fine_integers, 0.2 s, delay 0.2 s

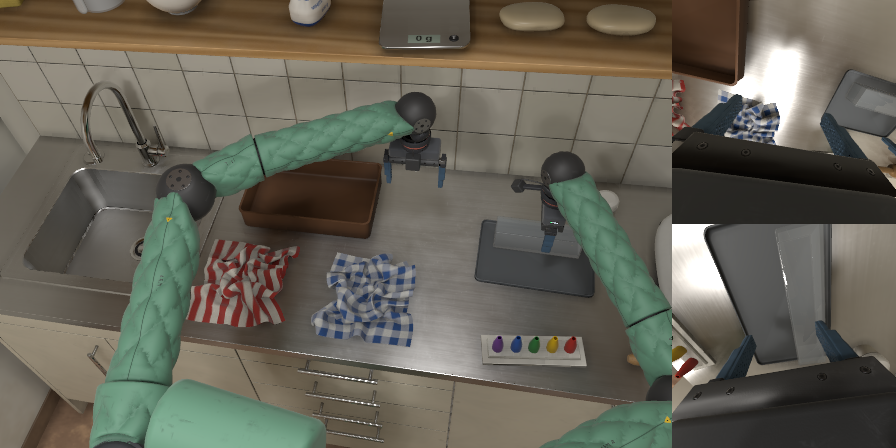R 841 -452 110, -1 0 -100, 100 -1 -1, 84. L 876 -136 218, 0 0 -100, 0 -100 0, 110. Base. Camera -120 -258 1351, 58 20 -79, 20 -98 -10
84089,-45176,11015,-22289,-22080,70,8364,87586,-13615,21767,-31392,-15,44,11000,0,0,0

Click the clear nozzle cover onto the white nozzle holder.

88020,-44201,10963,-22561,-21873,-16,8364,87572,-13620,21801,-31407,-15,39,11000,5,0,0
